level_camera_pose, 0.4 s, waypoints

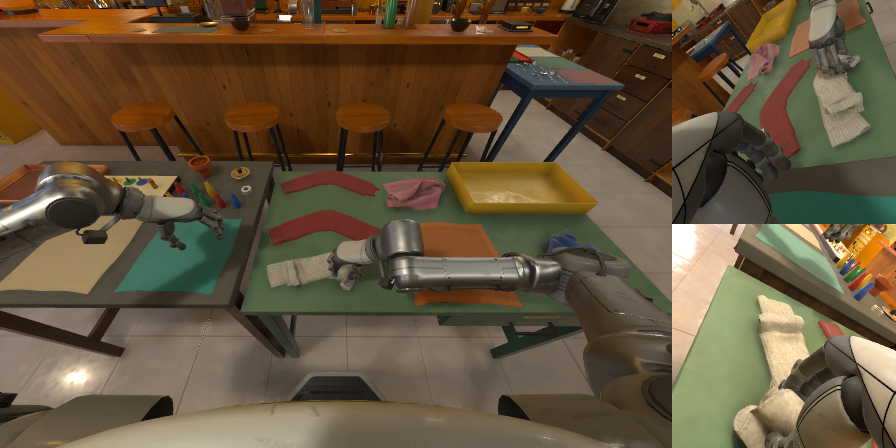R 30 580 299, -1 100 0, -93 -1 37, 22, tips 16 35 132, 25 72 134, 6 74 134, -11 72 131. L -341 457 331, 0 100 0, -87 0 -50, 69, tips 12 -8 134, 25 -94 135, 7 -93 135, -11 -94 131. Base. Head 0 50. Camera 1397, 0 77 64, 100 0 0
R508645325499600500407499537022t500500500i500500500m500500500r500500500 L415614333500600500413500450069t500500500i500500500m500500500r500500500 B500500500 E500500

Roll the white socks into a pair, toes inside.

R507646325499600500407500537014t500505499i500497500m500495500r500497500
